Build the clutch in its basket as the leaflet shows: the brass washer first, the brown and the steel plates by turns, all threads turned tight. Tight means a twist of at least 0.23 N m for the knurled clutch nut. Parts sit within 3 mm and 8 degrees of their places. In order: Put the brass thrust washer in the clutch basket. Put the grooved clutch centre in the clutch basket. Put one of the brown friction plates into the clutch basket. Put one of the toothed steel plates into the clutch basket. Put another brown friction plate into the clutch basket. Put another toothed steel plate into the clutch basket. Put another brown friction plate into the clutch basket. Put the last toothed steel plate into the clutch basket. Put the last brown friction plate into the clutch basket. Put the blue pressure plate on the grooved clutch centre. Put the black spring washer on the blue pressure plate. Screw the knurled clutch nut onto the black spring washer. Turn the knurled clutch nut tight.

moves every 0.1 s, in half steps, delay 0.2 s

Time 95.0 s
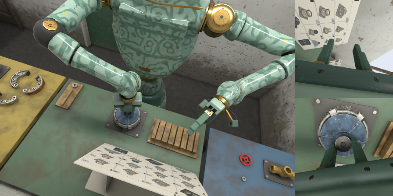C557 R495681342500600500600500509033e432598366 L550637303427517434487401489044e650602372

R500504500
R499504502
R499504502
hold
hold
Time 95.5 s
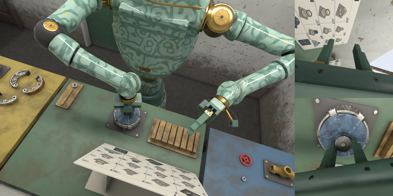C557 R495682342500600500600500509033e433599365 L550637303427517434487401489044e650602372

R499502502500500500517
hold
hold
hold
R500490500
R500476500
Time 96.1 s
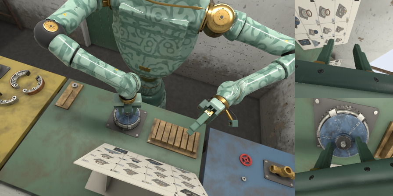C557 R495683343500600500600500509050e432599366 L550637303427517434487401489044e650602372

R493460504
R479448515500502500500
R454454528500506500500
R424478546502512501500
R400500562502516501503
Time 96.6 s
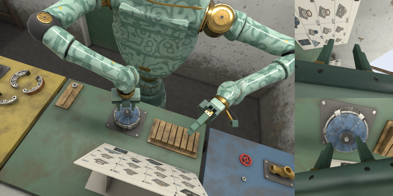C557 R490673345500600499600500507050e426592368 L550637303427517434487401489044e650602372

R388512569500518500500e401506575
R385518572502520501500
R382522575502520501500
R384522574501518502500
R384520574499518502500
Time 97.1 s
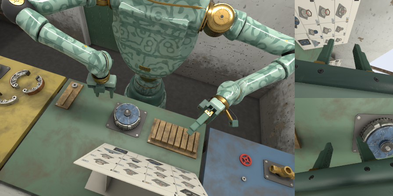C557 R462676363500600500600500491053e401592390 L550637303427517434487401489044e650602372

R385520572502518501500
R385520572502518501500e442528658
R395526565501518502500e461542653
R410534557501514502500
R436536539501510502500
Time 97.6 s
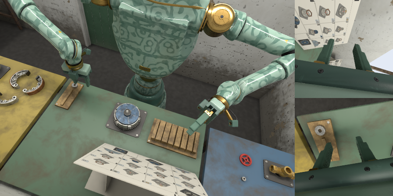C557 R433681381501600500597499475053e384598428 L550637303427517434487401489044e650602372

R464530523
R483520509
R493510504499502502500
hold
hold
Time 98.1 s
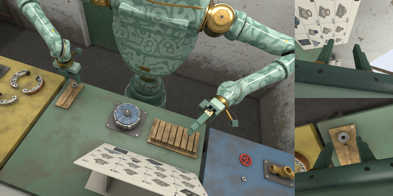C557 R423688387500600500595500470053e384600438 L550637303427517434487401489044e650602372

hold
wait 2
R502498499
hold
hold
R500500500
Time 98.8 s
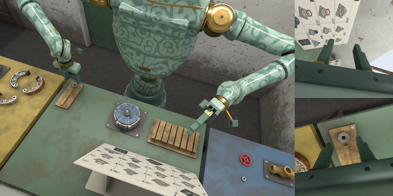C557 R423688387499600500595501470053e384600438 L550637303427517434487401489044e650602372

hold
R500502500
R500508500
R499518502
R498534501501500498500
R498546501
R498540499
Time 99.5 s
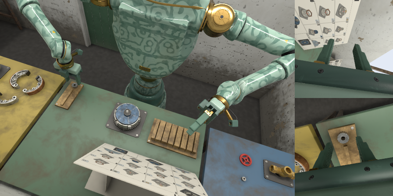C557 R423691387499600500595500470053e384602436 L550637303427517434487401489044e650602372

R500526500500500500471
R500512500
hold
hold
R499500502
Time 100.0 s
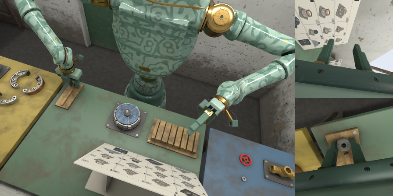C557 R423698387500600500595500470029e384604433 L550637303427517434487401489044e650602372

R499490502500500500494
R502476501
R507456496500498500500
R518442489500494500500
R540444477500484500500
R563454463500476500500
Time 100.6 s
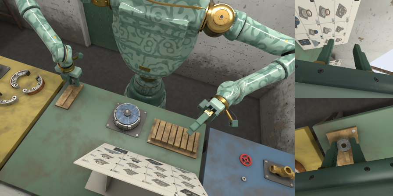C557 R424692386500600500596500471029e384601435 L550637303427517434487401489044e650602372

R584466448500470500500
R599474440500464500500
R606478438500462500500
R607478436500462500500
R606478438501462498500
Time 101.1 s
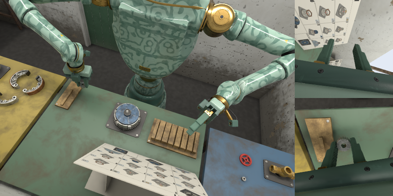C557 R444682374499600500600501497029e390599407 L550637303427517434487401488044e650602372

R607478436499460498500
R607478436499460498500
R607478436498462499500
R602480439498462499500
R597484441498464499500
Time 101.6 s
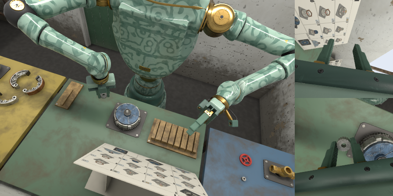C557 R472676357500600501595500532029e411596378 L550637303427517434487401488044e650602372

R581494451501470498500
R561502462501478498500
R537508475498486499500
R516510488498494499500
R506508495
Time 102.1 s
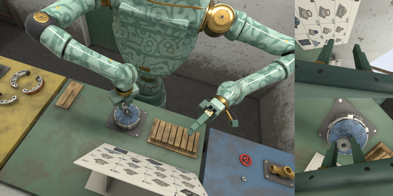C557 R494674344500600501583500556029e430595367 L550637303427517434487401488044e650602372

hold
hold
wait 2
R498498501
hold
R499498502
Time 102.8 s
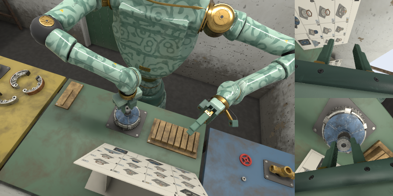C557 R495676343500600500582500557029e431596366 L550637303427517434487401489044e650602372

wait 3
R499502502
R502504501
R502510501
R502514501
R502516501
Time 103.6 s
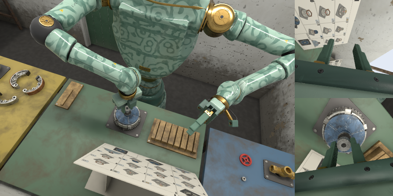C557 R495676343500600500582500557029e431597366 L550637303427517434487401489044e650602372

R502514501
R499510502
R500506500
hold
hold
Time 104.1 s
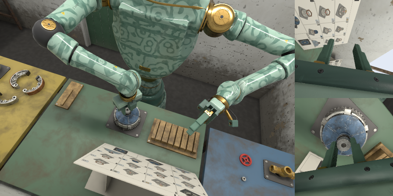C557 R495679343500600500582500557029e432599366 L550637303427517434487401489044e650602372

R500506500500526500500
R500506500498558499500
R500506500498590499500
R500506500500610500500e489538507
R500506500501620498500
R500504500499624498500
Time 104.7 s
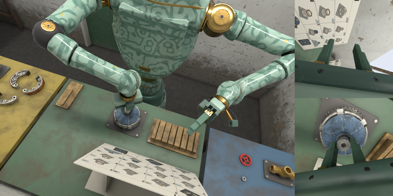C557 R495680343500600500599500513029e430603367 L550637303427517434487401489044e650602372

R500504500498624499500
R500504500498624499500
R500504500499624498500e492546512
R500504500499624498500
R500504500499624498500
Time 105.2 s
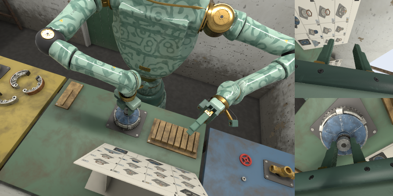C557 R495680343499600500556500417029e428612369 L550637303427517434487401489044e650602372

R500504500498624499500
R502504501498624499500e500546515
R502504501498624499500e500538513
R502504501498624499500e500520508
R502504501498624499500e501508504
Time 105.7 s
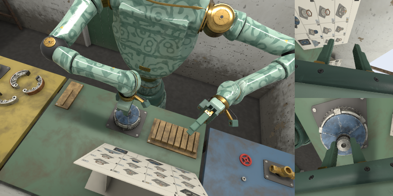C557 R495680344500600500450500414029e428622372 L550637303427517434487401489044e650602372

R502504501498624499500e499504502
R502504501498624499500e500504500
R502504501498622499500e502504501
R502504501498622499500e502504501
R502504501500624500500e502502501
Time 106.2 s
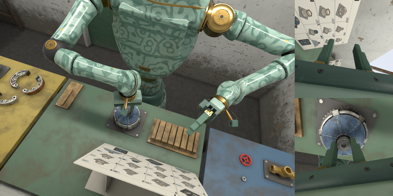C557 R495680344500600500400500507029e428623372 L550637303427517434487401489044e650602372

R502504501501624498500e502504501
R502504499499624498500e502504501
R502504499499624498500e502504501
R502504499501622498500e502502501
R502504499501620498500
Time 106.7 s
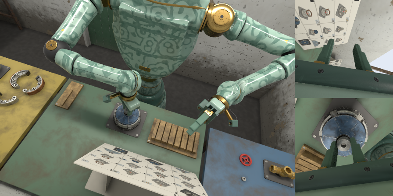C557 R495680344500600500463500593029e429623372 L550637303427517434487401489044e650602372

R502504499498600499500
R502504499498578499500
R502504499499544498500
hold
hold
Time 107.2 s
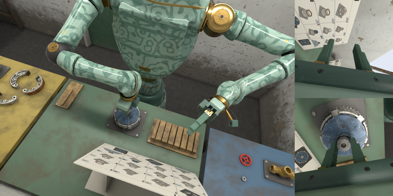C557 R495680344499600500548500588029e429627374 L550637303427517434487401489044e650602372

R502504501500502500511
hold
hold
hold
R500498500500494500500
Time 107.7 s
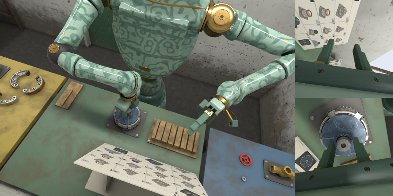C557 R495681343500600500551500586040e430628374 L550637303427517434487401488044e650602372

R500498500500464500500
R500498500500430500500
R498500501500402500500
R498500501500386500500
R499498502500380500500
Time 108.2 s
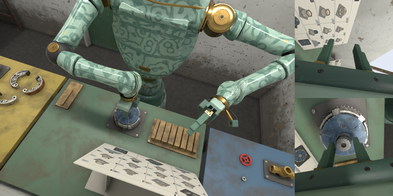C557 R495680343500600500518500598040e429623372 L550637303427517434487401489044e650602372

R500498500500378500500
R500498500500378500500
R499498502502378501500
R499498502500380500500
R498498499500380500500
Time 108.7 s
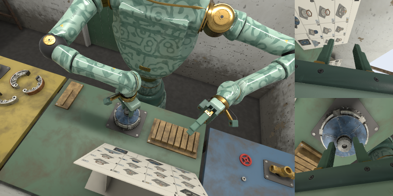C557 R495681343500600500421500561040e429613369 L550637303427517434487401489044e650602372

R498498501500378500500
R499498502500378500500
R499500502500378500500
R500500500500378500500
R500498500500378500500
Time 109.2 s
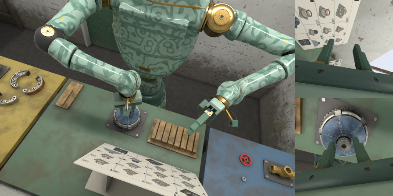C557 R495680344500600500410500456040e430603367 L550637303427517434487401489044e650602372

R500498500500380500500
R499498502500380500500
R499498502499378502500
R499500502501378502500
R500500500502378501500
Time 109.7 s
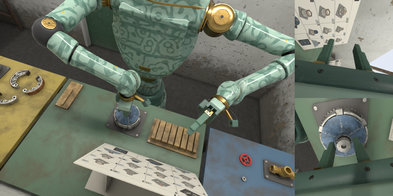C557 R495680344500600500500500400040e433595366 L550637303427517434487401489044e650602372

R500498500502378501500
R499498502500378500500
R499500502500378500500
R500500500500380500500
R500500500502394501500
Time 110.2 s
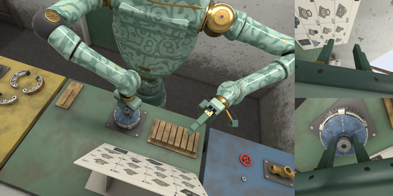C557 R495680344500600500590500456040e436589365 L550637303427517434487401489044e650602372

R500498500502412501484
R499498502500448500500
R499498502500480500500
hold
R499498502500506500500
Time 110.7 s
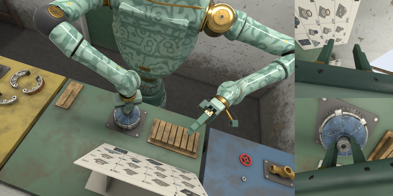C557 R495680343500600500596500529029e438586364 L550637303427517434487401489044e650602372

R499498502500536500494
R499498502500570500500e489516501
R499500502500598500500
R499498502500614500500
R499500502500620500500
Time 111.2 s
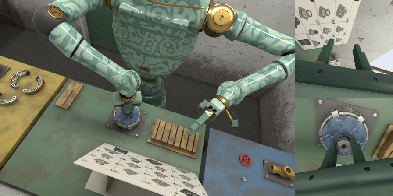C557 R495680343500600500600500495029e436589365 L550637303427517434487401488044e650602372

R500500500500622500500
R500498500498622499500
R500498500498622499500
R500498500500622500500
R500498500498622499500
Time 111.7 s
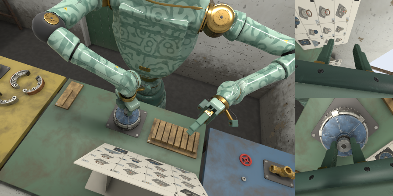C557 R495680344500600500541500409029e433594365 L550637303427517434487401489044e650602372

R500498500498622499500
R500498500498622499500
R500498500498622499500
R500498500498622499500
R500498500498622499500
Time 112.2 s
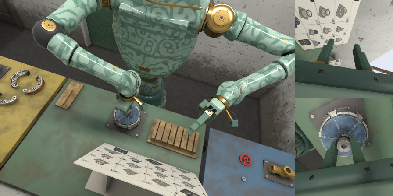C557 R495681344500600500437500423029e431602366 L550637303427517434487401489044e650602372

R500498500498622499500
R500498500498624499500
R500498500498622499500
R500498500500622500500
R500498500500622500500
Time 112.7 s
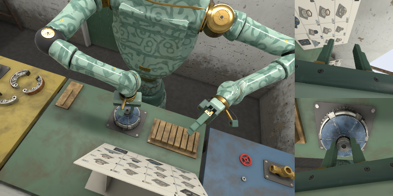C557 R495681344500600500403500523029e429610368 L550637303427517434487401489044e650602372

R502498501498622499500
R502498501498622499500
R502498501499622498500
R502498501499620498500
R502498501498608499500
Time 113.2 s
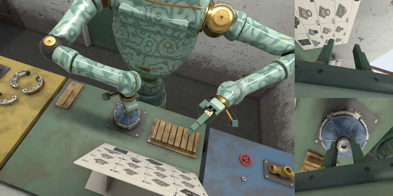C557 R495681344499600500478500598029e428620371 L550637303427517434487401489044e650602372

R502498501498588499500
R502498501499552498500
hold
hold
R502498501500500500500
